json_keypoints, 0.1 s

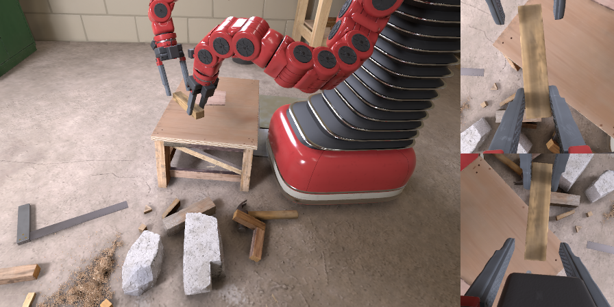R 638 26 407, -20 33 -92, 85 52 0, 62. L 581 115 384, 21 -33 -92, -85 -53 0, 31. Camera 559 871 823, -10 -77 -63, -99 9 5
{"right": {"points": [661.3, -13.0, 518.1, 602.9, 4.7, 407.0, 672.8, 47.5, 407.3]}, "left": {"points": [556.1, 154.1, 494.1, 559.5, 101.1, 383.5, 602.8, 128.1, 383.6]}}

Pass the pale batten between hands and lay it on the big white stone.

{"right": {"points": [667.3, -52.9, 555.9, 611.6, -29.7, 444.3, 686.5, 3.6, 444.0]}, "left": {"points": [558.1, 156.7, 491.2, 575.1, 112.4, 380.5, 591.7, 123.5, 380.4]}}
